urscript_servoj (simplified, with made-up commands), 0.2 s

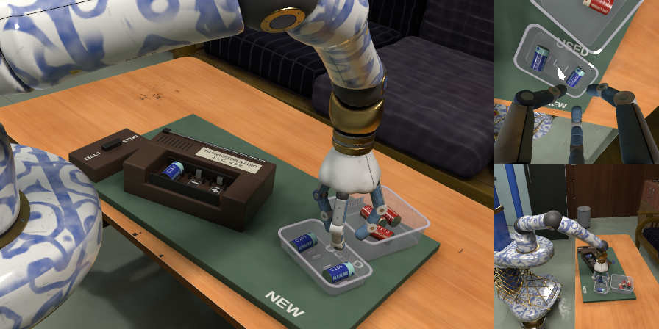R joints 30 65 44 87 -61 52 118, 594 -38 560, 4 -9 -99, 16 -98 10, 36, tips 0 -26 146, 23 13 147, -22 13 146. Torso joints 316. Base. Camera 29 -635 1164, 45 72 -53, 87 -48 10
servoj([0.5220, 1.1267, 0.7657, 1.5270, -1.0687, 0.9044, 2.0658])
rq_move(190)
set_thumb([0.000, -0.026, 0.146])
set_index([0.023, 0.013, 0.147])
set_middle([-0.022, 0.013, 0.146])
set_torso([0.316])
set_base([0.000, 0.000, 0.0000])

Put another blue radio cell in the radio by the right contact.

servoj([0.4859, 1.1850, 0.7193, 1.4493, -1.0575, 0.9170, 2.1318])
rq_move(191)
set_index([0.022, 0.013, 0.146])
